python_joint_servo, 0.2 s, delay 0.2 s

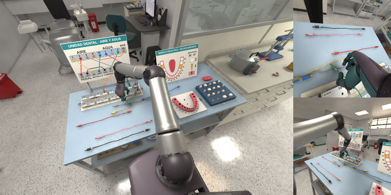R joints 7 69 36 51 -22 85 -116, 620 76 909, 11 -32 -94, -73 62 -29, 13, tips 17 27 106, 17 67 108, 7 44 75, -10 40 66, -22 39 60. Torso joints 726. Base. Camera 16 128 1607, 60 -21 -77, -33 -94 0
arm.servo_j([0.127, 1.213, 0.634, 0.885, -0.392, 1.492, -2.029])
arm.gripper.move(0.013)
arm.move_thumb(0.017, 0.027, 0.106)
arm.move_index(0.017, 0.067, 0.108)
arm.move_middle(0.007, 0.044, 0.075)
arm.move_ring(-0.010, 0.040, 0.066)
arm.move_little(-0.022, 0.039, 0.060)
torso.move(0.726)
base.move(0.000, 0.000, 0.000)

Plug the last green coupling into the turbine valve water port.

arm.servo_j([0.067, 1.394, 0.636, 0.649, -0.384, 1.726, -2.190])
arm.move_ring(-0.010, 0.040, 0.065)
arm.move_little(-0.021, 0.039, 0.060)
